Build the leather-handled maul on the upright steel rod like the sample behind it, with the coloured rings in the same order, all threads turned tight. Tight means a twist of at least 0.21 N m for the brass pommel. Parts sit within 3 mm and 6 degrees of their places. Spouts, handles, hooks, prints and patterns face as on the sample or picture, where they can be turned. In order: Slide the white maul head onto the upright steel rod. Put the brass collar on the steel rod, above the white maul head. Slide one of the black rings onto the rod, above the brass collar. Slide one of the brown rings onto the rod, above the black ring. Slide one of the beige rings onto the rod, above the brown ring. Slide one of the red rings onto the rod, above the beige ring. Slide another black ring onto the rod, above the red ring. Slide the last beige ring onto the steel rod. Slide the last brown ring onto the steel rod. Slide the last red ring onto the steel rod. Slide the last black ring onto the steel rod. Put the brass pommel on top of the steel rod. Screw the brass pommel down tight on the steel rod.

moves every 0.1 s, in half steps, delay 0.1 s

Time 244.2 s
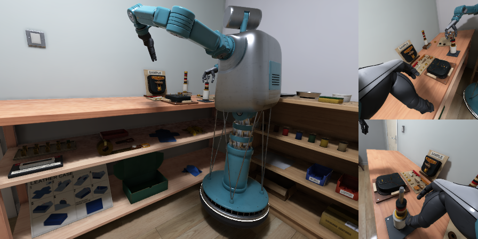C514 R559501601486587453405501531039t515509624i515582625m507543570e658476630 L463471493534594505513500401081t515501624i521405626m505405625e498447422

R546516586499480502500
R554532576500480500500m500500501
R559550558500480500500
R559564542502480501500
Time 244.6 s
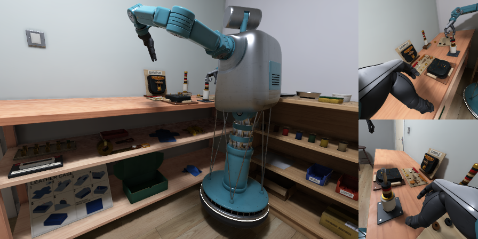C514 R570505618492587451402501518038t515511624i515583625m507543574e668473627 L463471494534594505513500401081t515501624i521405626m505405625e498447422

R558574535502480501500
R556576536500480500500
R547570538500482500500e502510497
R537560537500486500500
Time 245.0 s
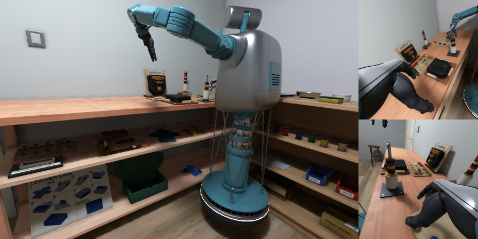C514 R583521626498586450400500504038t515511624i515583625m507543574e673474624 L463471493534594505513500401081t515501624i521405626m505405625e498447422

R525540530
R515526518
R508512509503498499500
hold
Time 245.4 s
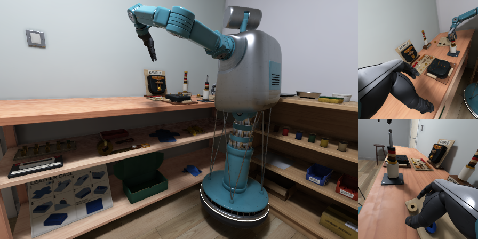C514 R588529632500587450400500499038t515511624i515583625m507543574e672476624 L463471493534594505513500401081t515501624i521405626m505405625e498447422

R500500500500500500500
hold
hold
R493504496t500502500i500497500
R487510490t500505500i500495500
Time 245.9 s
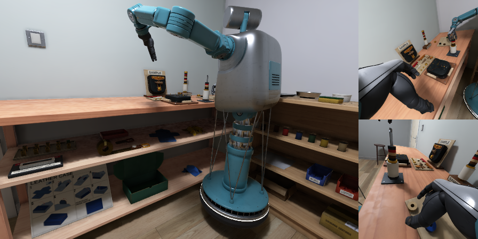C514 R588529632500587450400500499038t515511624i515583625m507543574e672477624 L463471493534594505513500401081t515501624i521405626m505405625e498447422

R483520486i500495500
R483530486t500504500i500495500
R489528491t500504500i500495500
R497520498i500495500
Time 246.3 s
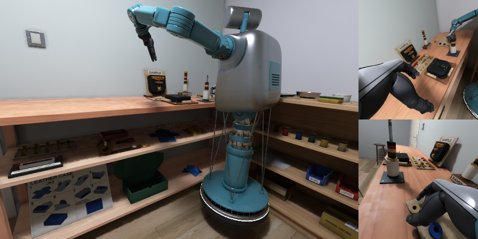C514 R584534629501587450400500499029t515516624i515577625m507543574e670479624 L463471493534594505513500401081t515501624i521405626m505405625e498447422

R500510500t500504500i500495500
Rt500504500i500495500
Rt500504500i500496500
Rt500504500i500496500
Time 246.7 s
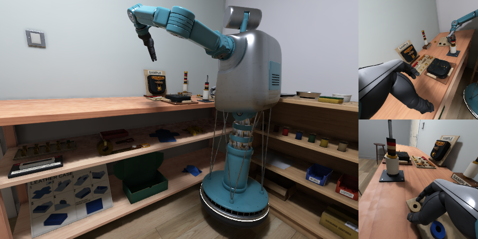C514 R584536629500587450400500499022t516520624i515571625m507543574e670481623 L463471494534594505513500401081t515501624i521405626m505405625e498447422

Rt500504500i500496500
Rt500504500i500495500
Rt499505500i500495500
R500498500t499503499i500498499
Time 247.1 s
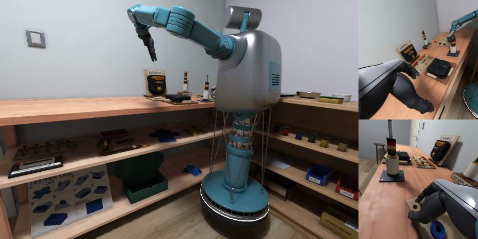C514 R584536629500587450400500499016t516524625i515567626m507543574e670481623 L463471493534594505513500401081t515501624i521405626m505405625e498447422

R500488500t500508498i501493498m500500498
R500470500t501513496i502487496m500500497
R497444496500502500500t502514496i502486496m500500497
R493420492498506499500i502486496m500500497
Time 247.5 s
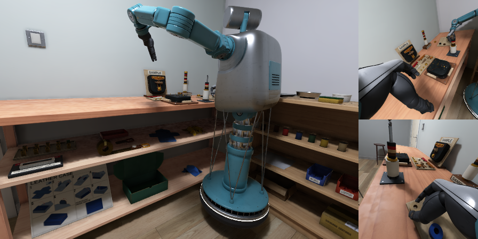C514 R584531629500587450400500499014t515526624i515566625m507543572e670479624 L463471494534594505513500401081t515501624i521405626m505405625e498447422

R482408479499512497500t501513497m500500497
R472406464499516497500m500500497
R466408454499518497500m500500497
R462412449499518497500
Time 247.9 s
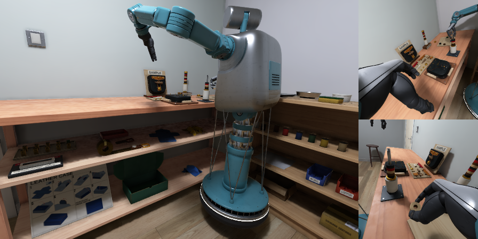C514 R580512623497587450400502509014t516526624i515566625m507543568e673473624 L463471493534594505513500401081t515501624i521405626m505405625e498447422

R459414447497518496500m500500497
R460414445497518496500e474482518
R457418441499520497500
R453428437499518497500m500501498
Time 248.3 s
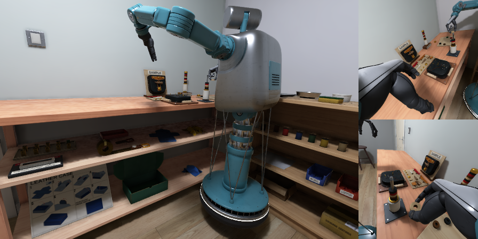C514 R571493611493587451403504522014t515526624i515566625m507543565e669469627 L463471494534594505513500401081t515501624i521405626m505405625e498447422

R448448434497516498500
R449470435497514498500
R462488449
R475498467
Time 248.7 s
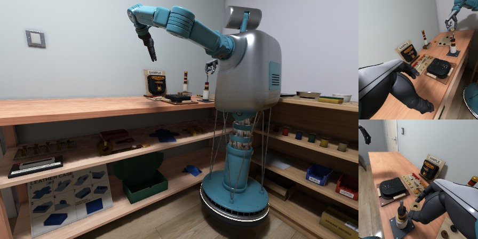C514 R560483598489587451406506532014t515526624i515566625m507544563e655468632 L463471494534594505513500401081t515501624i521405626m505405625e498447422

R487502486t501511498i502488497m500501499
Rt501506499i501492498
Rt501505499i501494499m499500500
Rm500500501
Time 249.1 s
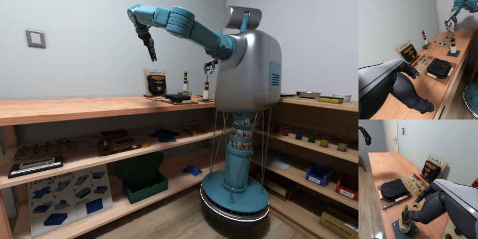C514 R558484595489586451406506533016t516525624i515566625m507545562e650469633 L463471494534594505513500401081t515501624i521405626m505405625e498447422

R501500498t500506499
R498500495m500500501
R498500492
R497500489
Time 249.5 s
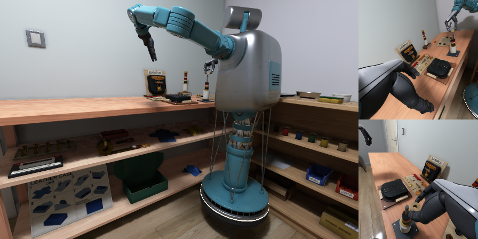C514 R558484594489586451406506533016t516525624i516566625m506545563e650469633 L463471494534594505513500401081t515501624i521405626m505405625e498447422

R495500488
R494500490
R494500490
R497500489
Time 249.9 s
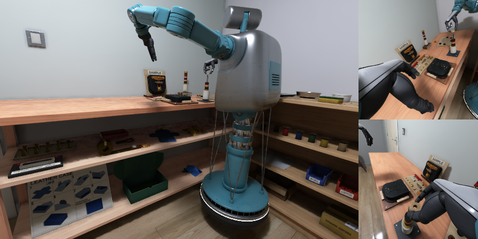C514 R557484592489586451406506533016t516525624i516566625m506545564e648469634 L463471493534594505513500401081t515501624i521405626m505405625e498447422

R497500489
R495500488
R494502490
R496504491
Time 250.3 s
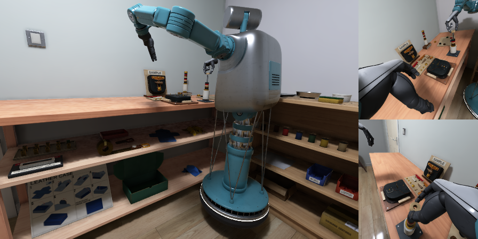C514 R556484589489586451406506533016t516525624i516566625m506545564e646469634 L463471493534594505513500401081t515501624i521405626m505405625e498447422

R498508495
R501510498
R501512503
R499512502
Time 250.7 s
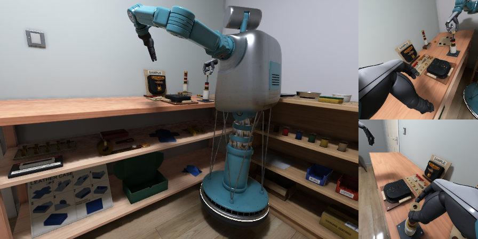C514 R555485588489586451406506533016t516525624i516566625m506545564e645470634 L463471493534594505513500401081t515501624i521405626m505405625e498447422

R497512501
R498512499
R500512500
R500512500
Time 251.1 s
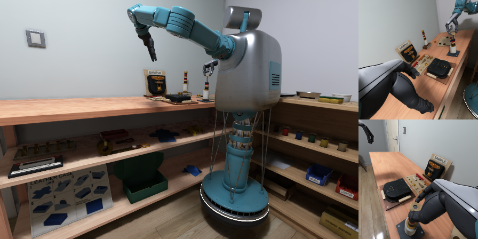C514 R555488588489586451406506533016t516525624i516566625m506545564e646472633 L463471494534594505513500401081t515501624i521405626m505405625e498447422

R500508500
hold
hold
R502508501501500503500
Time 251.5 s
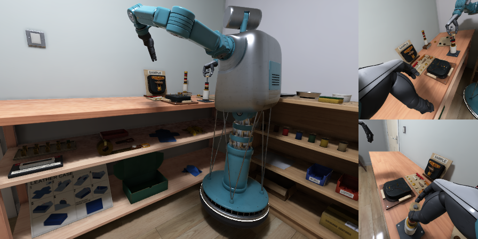C514 R555489588489586451406506533016t516525624i516566625m506545564e646472633 L463471494534594505513500401081t515501624i521405626m505405625e498447422

R502520501503500506500
R503532499503500506500
R504538497503500506500
R503534499
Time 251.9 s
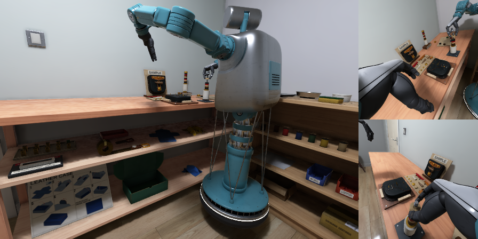C514 R556494588485587452406502533016t516525624i516566625m506545564e649474632 L463471493534594505513500401081t515501624i521405626m505405625e498447422

R502524501
R500512500
Rt501506499m500500501
hold
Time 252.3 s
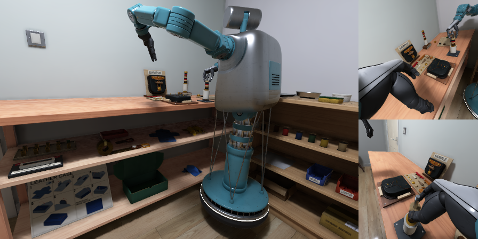C514 R556499589484587453406501533016t516525624i516566625m506545564e652477631 L463471494534594505513500401081t515501624i521405626m505405625e498447422

hold
Rt501503499i500497499
R500500500t499500500i500499500
Rt499499500i500501500m500500499
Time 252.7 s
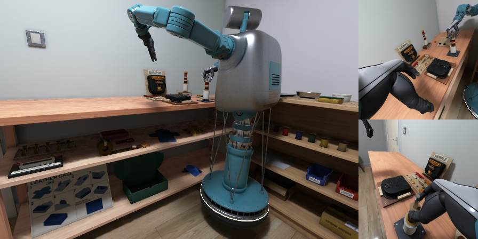C514 R556499588484587453406501533016t516525624i515566625m506545564e652477631 L463471494534594505513500401081t515501624i521405626m505405625e498447422

Rt499498500i500502500
Rt500498500i500502500
R501500503t500497500i500503500
R503500511t500492500i500509500m500499504
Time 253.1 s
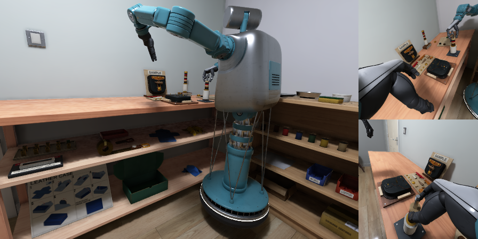C514 R556499588484587453406501533020t515522624i515569626m506545564e652477631 L463471493534594505513500401081t515501624i521405626m505405625e498447422

R509498525t500488500i500514500m500499507
R518494549t500491500m500499507
R524494571m500500506
R529498587499500502500m500500504
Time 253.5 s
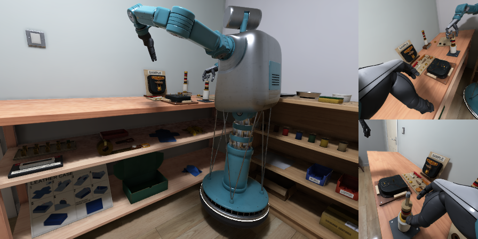C514 R559498596485587453406501533036t515512624i515582626m506543571e656475631 L463471493534594505513500401081t515501624i521405626m505405625e498447422

R531504596
R528520596e536484488
R521538592e523492492
R514558581
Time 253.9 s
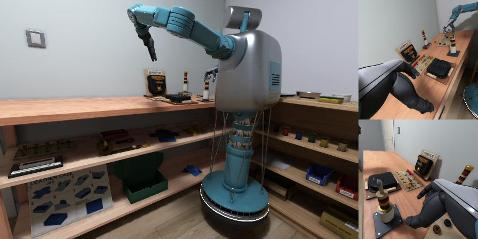C514 R565501617484586452406500533038t515511624i515583626m506544574e666471628 L463471493534594505513500401081t515501624i521405626m505405625e498447422

R508572571
R506580567
R507580566
R509574562
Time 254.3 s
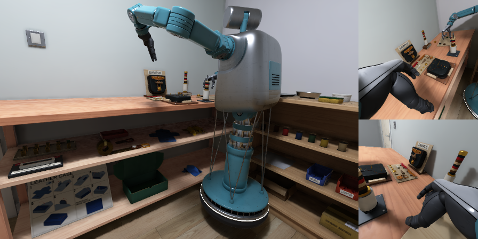C514 R566516632484586452406501533038t515511624i515583626m506544574e666475627 L463471493534594505513500401081t515501624i521405626m505405625e498447422

R510562556
R509544542
R507526525502502501500
R503512511
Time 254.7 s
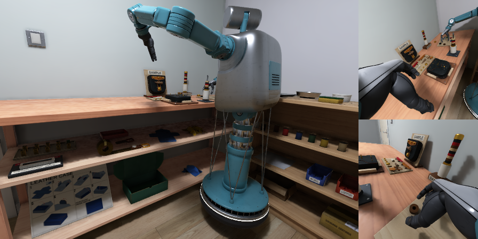C514 R568528643484586452406500533038t515511624i515583626m506544574e663480627 L463471494534594505513500401081t515501624i521405626m505405625e498447422

hold
hold
hold
R492504498t500506500i500495500
R486512497
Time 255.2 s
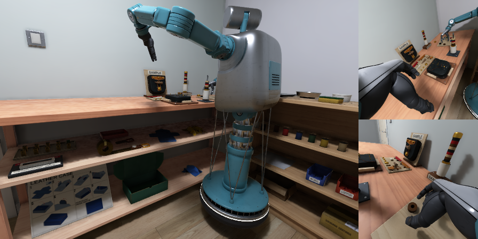C514 R568529644483587453406500534038t515511624i515583626m506544574e663481627 L463471493534594505513500401081t515501624i521405626m505405625e498447422

R482524495i500495500
R482530495t500504500i500495500
R487528495i500495500
R497520498t500503500i500495500
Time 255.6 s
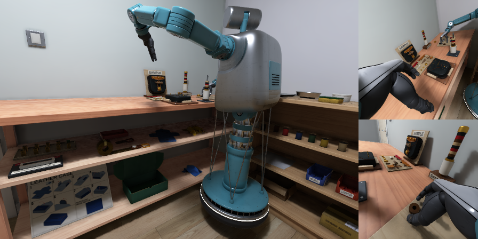C514 R565534643483586453406500534028t515517624i515576626m506544574e660484627 L463471494534594505513500401081t515501624i521405626m505405625e498447422

R501510498t500504500i500495500
Rt500504500i500495500
Rt500504500i500494500
Rt500504500i500494500
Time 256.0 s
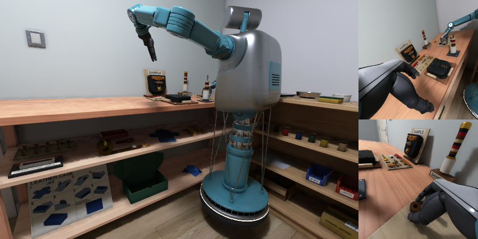C514 R565536642483586453406500534020t515521624i516570626m506544574e659485626 L463471493534594505513500401081t515501624i521405626m505405625e498447422

Rt500504500i500494500
Rt500505500i500494500
Rt500503499i500496499
R500498500t500509498i501491497m500500498
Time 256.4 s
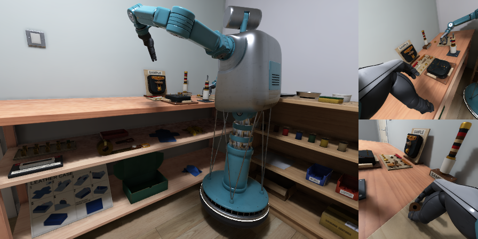C514 R565536642483587453406500534016t515524625i515565626m506544574e659485626 L463471493534594505513500401081t515501624i521405626m505405625e498447422

R500488500t501514496i502486495m500500497
R500474500t501515496m500500497
R497448498t501516497i502486496m500500497
R493426496m500500497
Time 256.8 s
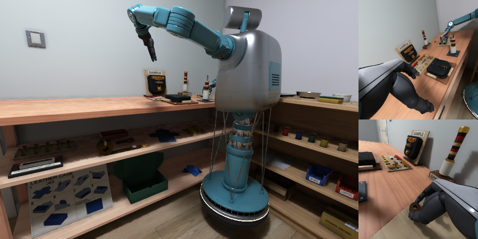C514 R565532642483587453406500534014t515525624i515564625m506544571e659484627 L463471494534594505513500401081t515501624i521405626m505405625e498447422

R483410490m500500497
R472404480i502485495m500500497e489464515
R468406468499498497500
R470412456m500500497
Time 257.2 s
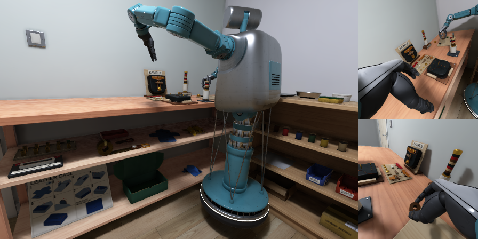C514 R560512639483587453406500534014t515525625i515564625m507544567e659477629 L463471494534594505513500401081t515501624i521405626m505405625e498447422

R481418441499500497500
R493424432499500497500t502515496m500500497
R505432422497500496500
R509438415
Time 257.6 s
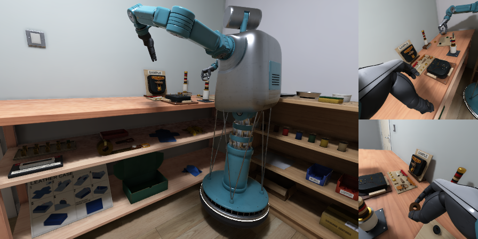C514 R557495626486587453406502533014t515525625i515564625m507544564e656472631 L463471493534594505513500401081t515501624i521405626m505405625e498447422

R509448411497500496500
R506458407
R501472409497500498500t501515496m500501499
R496484417497498498500
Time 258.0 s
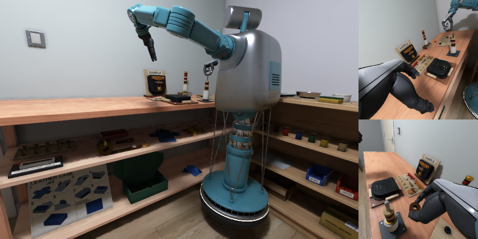C514 R559485606487587452406505534014t515525625i515564625m507544563e656467632 L463471493534594505513500401081t515501624i521405626m505405625e498447422

R495494440
R496500463
R498502483
hold
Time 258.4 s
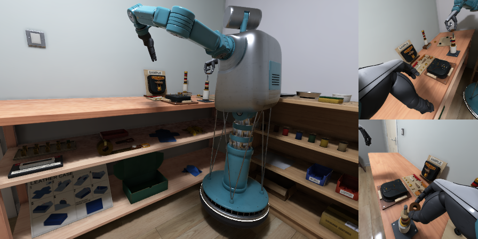C514 R558484595488586451406506533015t515525624i515564625m507545562e652467633 L463471493534594505513500401081t515501624i521405626m505405625e498447422

hold
R499500497
R498500495
R496500491501500498500
R494500490e491492504
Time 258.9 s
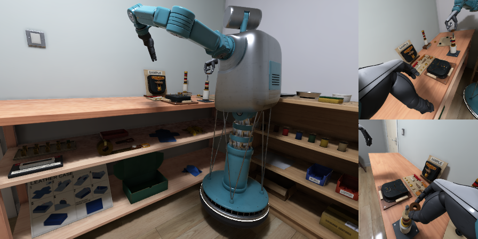C514 R558484594488586451406506533015t515525624i515564625m507545562e651467633 L463471494534594505513500401081t515501624i521405626m505405625e498447422

R494500490
R496500491
R496500491
R494500490
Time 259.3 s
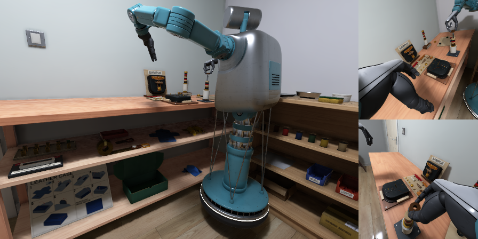C514 R557484592489587451406507533015t515525624i515564625m507545562e649466634 L463471493534594505513500401081t515501624i521405626m505405625e498447422

R494500490
R494502490501500498500
R496504491
R496504491
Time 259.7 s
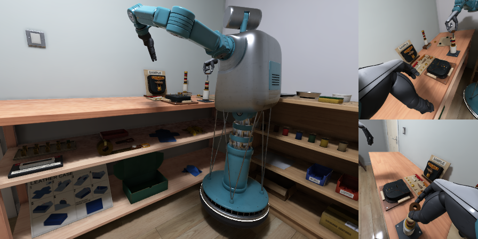C514 R555484589490587452406507533015t515525624i515564625m507545562e646467634 L463471493534594505513500401081t515501624i521405626m505405625e498447422

R498508495
R499510497
R500512500
R500512500
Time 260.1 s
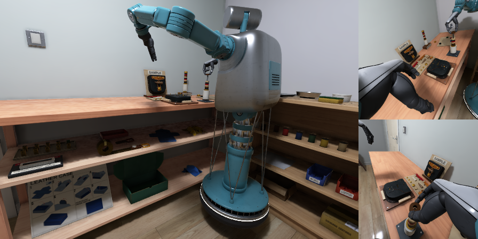C514 R555486588490587452406507533015t515525624i515564625m507545562e645467634 L463471494534594505513500401081t515501624i521405626m505405625e498447422

R499512502
R499512502
R499510502
R500510500
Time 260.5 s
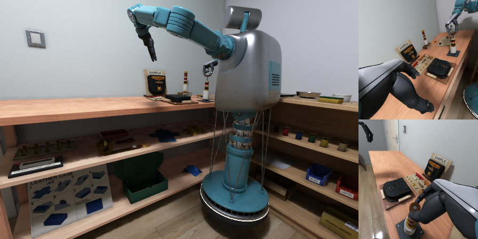C514 R555488589490587452406507533015t515525624i515564625m507545562e646469634 L463471494534594505513500401081t515501624i521405626m505405625e498447422

R498510499
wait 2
R500500500
hold
R500502500
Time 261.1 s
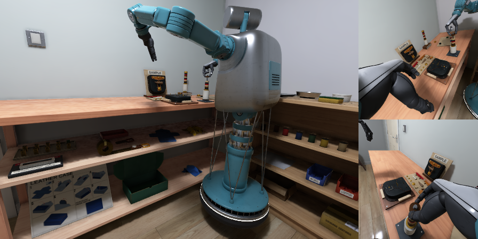C514 R555490589490587452406507533015t515525624i515564625m507545562e646470634 L463471493534594505513500401081t515501624i521405626m505405625e498447422

R502508501501500503500
R503516499502500505500
R503524499502500508500
R503526499502500508500
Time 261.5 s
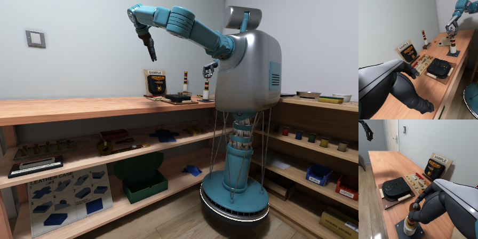C514 R555492589487587452406504533015t515525624i515564625m507545562e648471633 L463471493534594505513500401081t515501624i521405626m505405625e498447422

R503522499
R500514500
R500506500
hold
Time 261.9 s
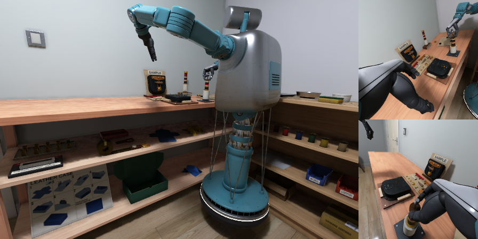C514 R555496589485587453406501533015t515525624i515564625m507545562e651473632 L463471493534594505513500401081t515501624i521405626m505405625e498447422

hold
Rt500513497i502488497
R500502500t500505499i501495499
Rt500499500i500501500
hold
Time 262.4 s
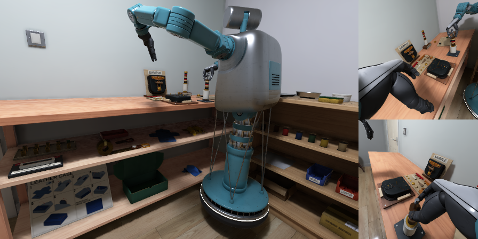C514 R555496588485587453406501533015t515525624i515565626m507545562e651473632 L463471493534594505513500401081t515501624i521405626m505405625e498447422

Rt501498500i500501500
R501500503t500498500i500502500
R503498511t500496500i500505500m500500501
R509496525t500491500i500511500m500499505
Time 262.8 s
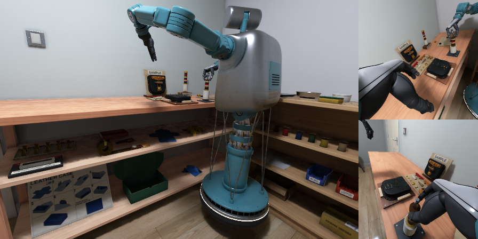C514 R555496589485587453406501533019t515522624i515566626m507545562e651473632 L463471493534594505513500401081t515501624i521405626m505405625e498447422

R516494548t500488500i500515500m500498507
R525494569t500492500m500498508
R533494585500502500500m500500506
R540498592m500501504
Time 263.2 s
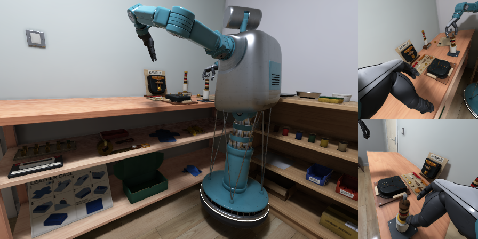C514 R559495598485587453406501533036t515511625i515581626m507543569e658471631 L463471493534594505513500401081t515501624i521405626m505405625e498447422

R545504592500504500500m499501503
R550512590
R556524584500504500500m500500501
R560532577
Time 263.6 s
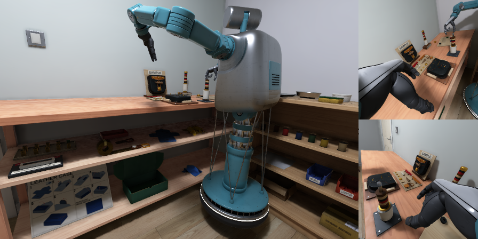C514 R568496618484587453406501535038t515510625i515583626m506544574e670467627 L463471493534594505513500401081t515501624i521405626m505405625e498447422

R563538572502502501500
R564542570502504501500
R565546569
R565546569500502500500
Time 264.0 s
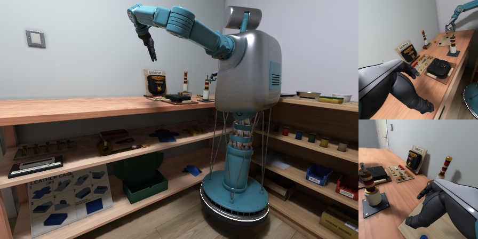C514 R582504634482587454407500538038t515510625i515583626m506544574e680464622 L463471493534594505513500401081t515501624i521405626m505405625e498447422

R562546569500502500500
R560548568500504500500
R558552567
R555556565503502499500
